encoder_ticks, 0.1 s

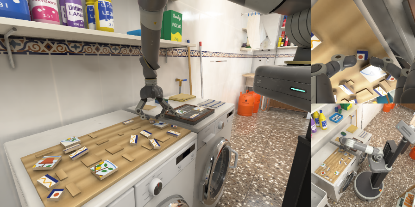R joints 4 62 -47 101 46 55 72, 477 -349 37, -2 -1 -100, -98 -21 3, 27, tips 0 -26 158, 30 122 159, 0 24 160, -30 125 157. Torso joints 876. Base. Camera 425 402 324, 5 -96 -27, -100 -4 -1
2091,2758,1508,3199,2572,2674,2863,27,0,-26,158,30,122,159,0,24,160,-30,125,157,876,0,0,2048

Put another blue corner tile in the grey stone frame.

2095,2766,1514,3196,2580,2668,2862,27,0,-27,158,30,126,156,0,24,160,-30,125,157,876,0,0,2048
